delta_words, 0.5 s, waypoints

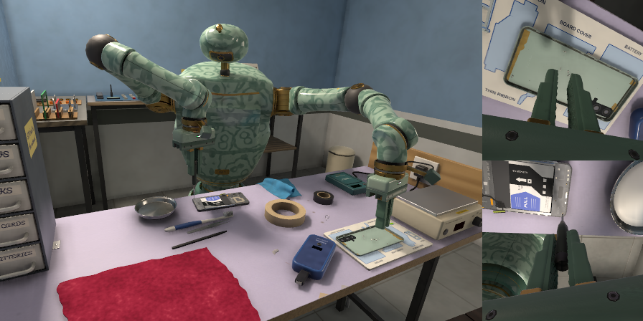R -120 319 780, -1 100 -1, -74 -1 -67, 11. L 363 365 614, 4 99 -11, -77 -4 -63, 12. Base. Camera 419, 2 34 94, 100 -5 0

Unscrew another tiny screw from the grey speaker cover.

R up 9 close 11 L right 0 tipleft 1 B500500500
